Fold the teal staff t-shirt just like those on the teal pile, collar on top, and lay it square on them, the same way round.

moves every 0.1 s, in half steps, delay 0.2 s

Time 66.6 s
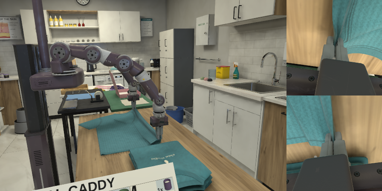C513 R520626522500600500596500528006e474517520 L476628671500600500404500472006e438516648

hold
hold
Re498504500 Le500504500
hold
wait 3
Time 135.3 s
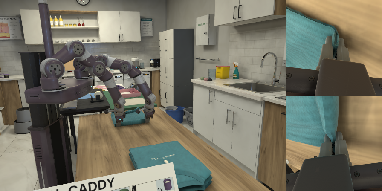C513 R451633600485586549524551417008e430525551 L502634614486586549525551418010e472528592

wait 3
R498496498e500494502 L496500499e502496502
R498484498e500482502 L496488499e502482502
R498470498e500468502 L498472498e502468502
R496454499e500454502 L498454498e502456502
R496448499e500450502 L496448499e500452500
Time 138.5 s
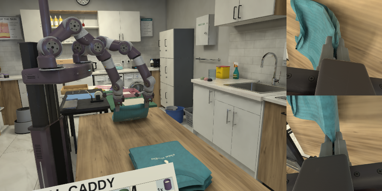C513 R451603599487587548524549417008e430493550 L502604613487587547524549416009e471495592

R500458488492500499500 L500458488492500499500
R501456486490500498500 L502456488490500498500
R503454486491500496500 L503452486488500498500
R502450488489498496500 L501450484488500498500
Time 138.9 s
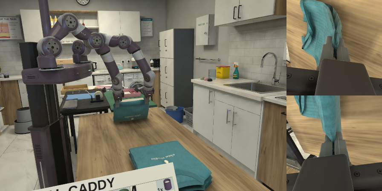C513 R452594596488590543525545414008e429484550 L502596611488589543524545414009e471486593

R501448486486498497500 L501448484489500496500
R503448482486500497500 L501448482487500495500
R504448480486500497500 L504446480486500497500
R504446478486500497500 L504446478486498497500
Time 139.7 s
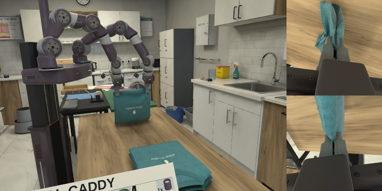C513 R454573589494596526527526407008e427460550 L504574604493597525527526407009e466463596

R504446476485500495500 L504444476484500497500
R504446476484500497500 L504446476484500497500e486460508
R507448475484500497500e485468491 L505448472487500495500
R508452471485500495500 L506452469487500495500
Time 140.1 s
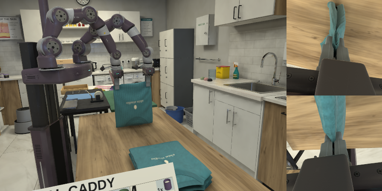C513 R455561584497599515528515405007e423450549 L506562598496599514527514405009e461453597

R506456469486500497500 L504454466486500497500
R506456469488500498500 L506452467486500497500
R506460469488498498500 L506458469488500498500
R508460471489498496500 L506462471490500498500
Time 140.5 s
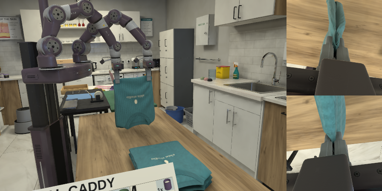C513 R457550578499600504528504404007e420443546 L508551592499600504528504404009e457446598

R507462475491500496500 L505464472490500498500
R504466476492500499500 L505464474491500496500
R504468476492500499500 L502466478493500497500
R502472478494500499500 L502470480
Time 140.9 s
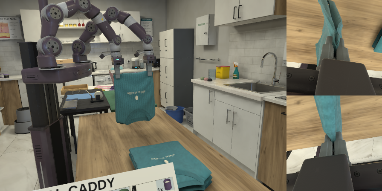C513 R459542571502600497528496404007e417438543 L509543586501600496528496404009e455443597

R501474482496500499500 L504474480496500499500
R501478484 L501478484
R500486490498500500500 L500486490
hold
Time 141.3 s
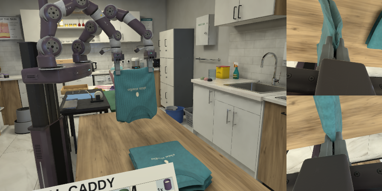C513 R460535567503600493528492404007e416435540 L511537582502600493527492404009e453440596

hold
hold
hold
hold
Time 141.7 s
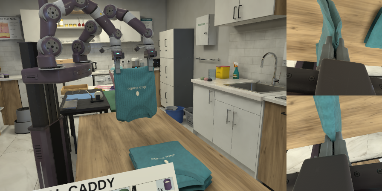C513 R461534566503600492528492404007e415434539 L511535580502600492527492404009e452440596

hold
hold
hold
hold
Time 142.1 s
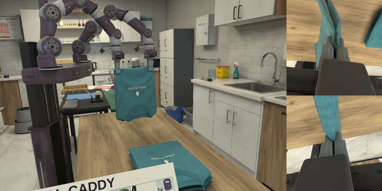C513 R461534566503600492528492404007e415434539 L511535580502600492527492404009e452440596

hold
hold
hold
hold
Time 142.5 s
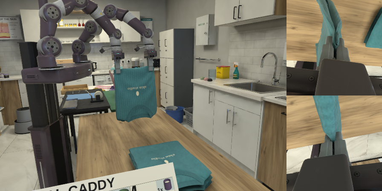C513 R461534566503600492528492404007e415434539 L511535580502600492527492404009e452440596

hold
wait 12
B501499500
B503493500
B507485500
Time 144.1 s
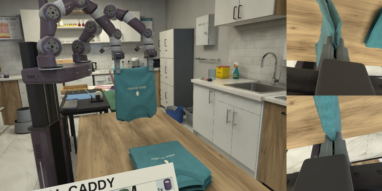C513 R461534566503600492528492404007e415434539 L511535580502600492527492404009e452440596

B511478500
B515470501
B519463501
B522457501
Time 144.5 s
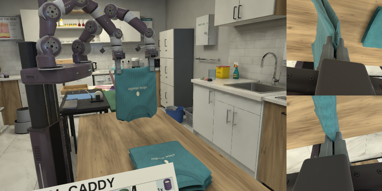C513 R463534559503600492528491404007e417434533 L513535573502600492528492404009e455440590

B524452500
B527447501
L496496499 B529443501
B530441501
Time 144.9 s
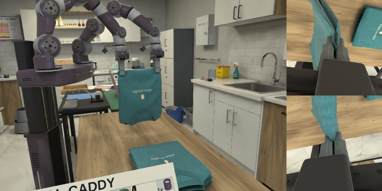C513 R470534540503600492528492404007e424434513 L520535555502600492528492404009e461440570

B530439501
B531439501
B531440501
B529442501
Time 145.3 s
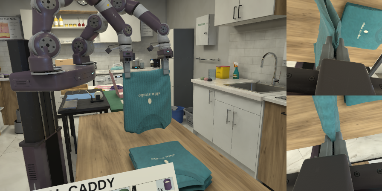C513 R480534509503600492528492404007e434434486 L531535524502600492528492404009e471440543

B528443501
B526447501
B524452500
B521458500
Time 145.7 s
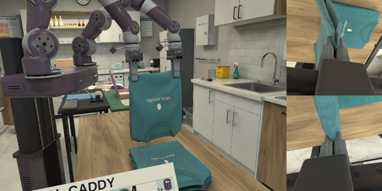C513 R490534482503600492529492405007e443434459 L540535498502600492528492404009e480440516

B518465501
B515471501
B511479500
B507487500
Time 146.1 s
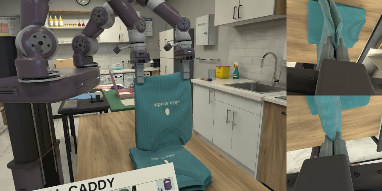C513 R496534463503600492529492405007e450434439 L547535479502600493529492404009e487440496

B503494500
hold
hold
hold
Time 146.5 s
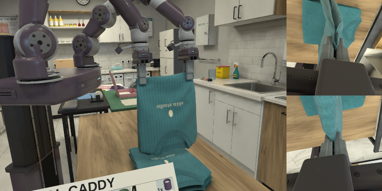C513 R498534458503600492529492405007e453434432 L549535474502600492529492404009e489440489

hold
hold
hold
hold
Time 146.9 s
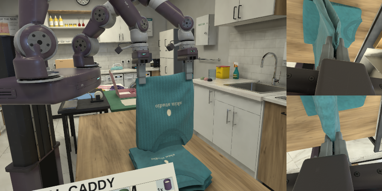C513 R498534459503600492529492405007e453434432 L548535475502600492529492405009e490440489

hold
hold
hold
hold
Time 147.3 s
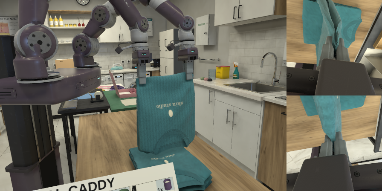C513 R498534459503600492529492405007e453434432 L548535474502600492529492405009e490440489

hold
hold
hold
hold
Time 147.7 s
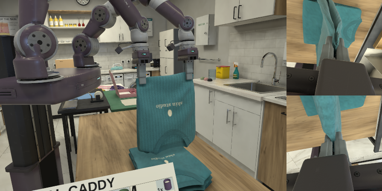C513 R498534459503600492529492405007e453434432 L549535474502600492529492405009e490440489

hold
hold
hold
hold
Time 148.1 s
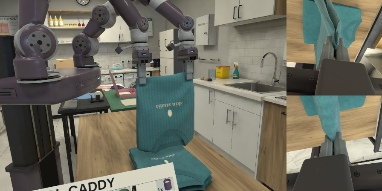C513 R498534459503600492529492405007e453434432 L548535474502600492529492405009e490440489

hold
hold
hold
hold
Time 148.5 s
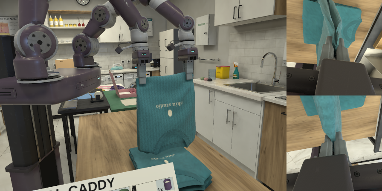C513 R498534459503600492529492405007e453434432 L549535474502600492529492405009e490440489

hold
hold
hold
R499498496 L499498496
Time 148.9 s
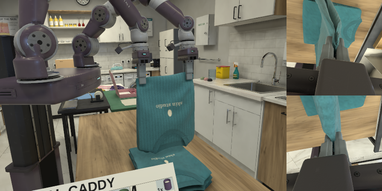C513 R498534459503600492529492405007e453434432 L548535474502600492529492405009e490440489

R499498494 L499498494
R498500487498500500500 L498498487498500500500
R499500482496500499500 L499498482496500499500
R503500476496500497500 L503500476494500497500
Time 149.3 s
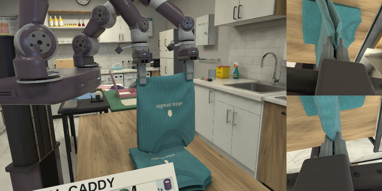C513 R499534458503600492529492405007e453434432 L549535473502600492529492405009e490440489

R503500472494500497500 L504500470494500497500
R504500468494500499500 L503500464494500499500
R505500462494500499500 L504500460492500499500
R506500456493500497500 L506500456493500497500
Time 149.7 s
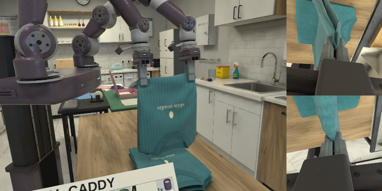C513 R500535453504599489529488405007e453434430 L550536468503599489528488405009e490441487

R507500452491500496500 L507500452491500496500
R507500451490500498500 L507502451491500496500
R508502449490500498500 L508502447490500498500
R509502445491500496500 L509500443488502498500
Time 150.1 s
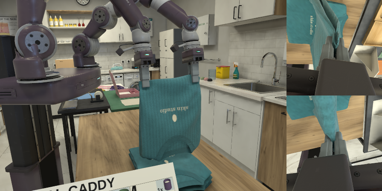C513 R502535443505598483528483406007e453433427 L552536458505598483528483406009e491443484

R509502443491502496500 L509500443489502496500
R509502441489502496500 L509500441489500496500
R509502441489500496500 L510502439489500496500
R509500441488500498500 L508502438489500496500
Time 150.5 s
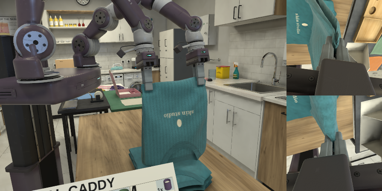C513 R504536431507597477527476407007e454433424 L554537446506597477527476407009e493447479

R509500441488500498500 L509500441489500496500
R511502443489500496500 L509500441489500496500
R511502443489500496500 L509500443489500496500
R509500445489500496500 L509500445488500498500
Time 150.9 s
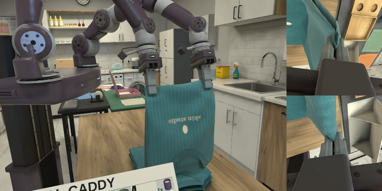C513 R507537417509595469527468409007e455433420 L557538432509595469526468409009e494451474

R508500449491500496500 L508500447488500498500
R509500451491500496500 L507500451491500496500
R509500455490500498500 L507500452491500496500
R506500460490500498500 L506500456491500496500
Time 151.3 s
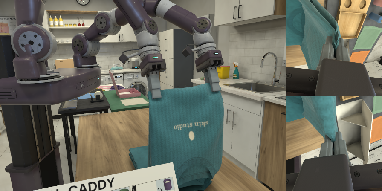C513 R509538405511592463526462411007e457434417 L560539420510592463526461412009e496457470

R505500462493500497500 L505500462493500497500
R504500468494500497500 L504498468493500497500
R503498474494500499500 L503496472
R502498478494500499500 L502498478494500499500
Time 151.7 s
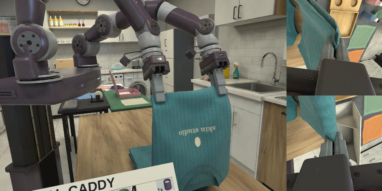C513 R511538396512590458525456413007e458435414 L562539410512590458525456414009e497463466

R503498484 L501498484494500499500
R502498490496500497500 L502498490
R499498494 L501498494
R498498500498500500500
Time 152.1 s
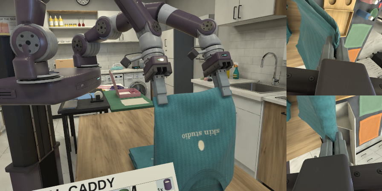C513 R512538391513589456525454415007e459436412 L563539405513589455525453415009e497466464

hold
hold
hold
hold
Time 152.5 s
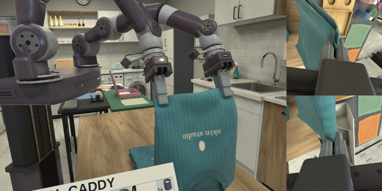C513 R513538390513588455524453415007e459436412 L563540405513588455525453415009e497467463

hold
L495496505
R497496504
hold
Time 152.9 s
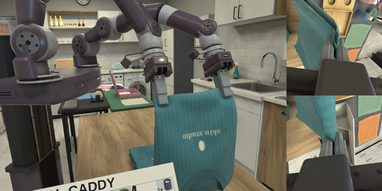C513 R513538391513588455524453415007e459436412 L563540405513588455525453415009e497467463

hold
hold
hold
hold
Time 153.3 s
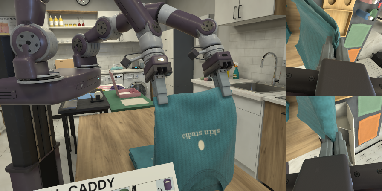C513 R513538391513588455524453415007e459436412 L563539405513588455525453415009e497467463

hold
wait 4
R494506501 L496504501498502500500
R490514498 L494512501
R492516499 L496516499
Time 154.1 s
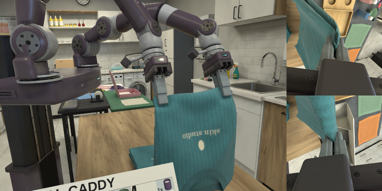C513 R513538391513588455524453415007e459436412 L563540405513588455524453415009e497467463

R496516501 L496516499
R498518502 L498518500
R498520502 L498520502
R498522500 L498522502
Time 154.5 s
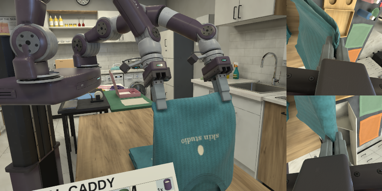C513 R512543390513588455524453415007e460438412 L562544405512588455524453415009e498468463

R498524502 L498524502
R497524504 L497524504
R497524507 L497524507
R494524511 L496524511
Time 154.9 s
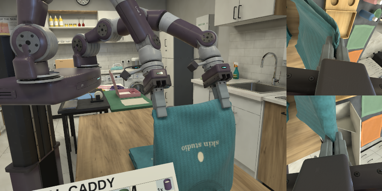C513 R512548390513588455524453415007e463441412 L562549405512588455524453415009e498472462

R491522517 L493522517
R492516523 L491518525
R490512529 L490512529
R488510532500502500500 L490510533
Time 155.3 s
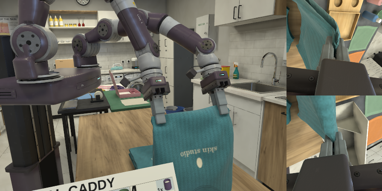C513 R511554393513588455524453415007e465445414 L561555407512588455524453415009e499473463

R488512532 L490510533
R488514530502500500500 L490514533
R488516530 L490514531502500500500
R488516530 L488514530
